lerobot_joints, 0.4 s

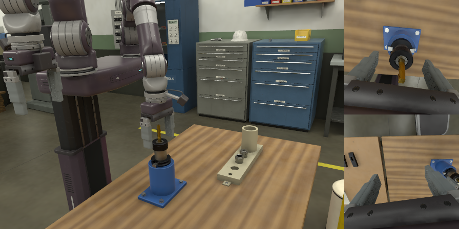R joints 67 5 12 129 0 34 -67, 166 -444 374, 0 1 -100, 0 100 1, 94. L joints -53 55 12 80 0 33 -141, 342 -190 196, 1 0 -100, -26 -97 0, 94. Torso joints 942. Base. Camera 693 -882 538, -38 87 -32, 92 39 -5
{"right_j1.pos": 67.4, "right_j2.pos": 5.2, "right_j3.pos": 12.4, "right_j4.pos": 128.7, "right_j5.pos": 0.0, "right_j6.pos": 34.0, "right_j7.pos": -67.5, "right_grip.pos": 100, "left_j1.pos": -53.4, "left_j2.pos": 55.0, "left_j3.pos": 12.0, "left_j4.pos": 79.5, "left_j5.pos": -0.3, "left_j6.pos": 33.2, "left_j7.pos": -141.2, "left_grip.pos": 100, "t1.pos": 942.0, "forward.pos": 0.0, "left.pos": 0.0, "turn_left.pos": 0.0}

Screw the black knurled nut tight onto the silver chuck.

{"right_j1.pos": 67.4, "right_j2.pos": 5.2, "right_j3.pos": 12.4, "right_j4.pos": 128.7, "right_j5.pos": 0.0, "right_j6.pos": 34.0, "right_j7.pos": -67.4, "right_grip.pos": 100, "left_j1.pos": -52.6, "left_j2.pos": 48.6, "left_j3.pos": 9.4, "left_j4.pos": 80.9, "left_j5.pos": -0.2, "left_j6.pos": 40.8, "left_j7.pos": -142.0, "left_grip.pos": 100, "t1.pos": 942.0, "forward.pos": 0.0, "left.pos": 0.0, "turn_left.pos": 0.0}
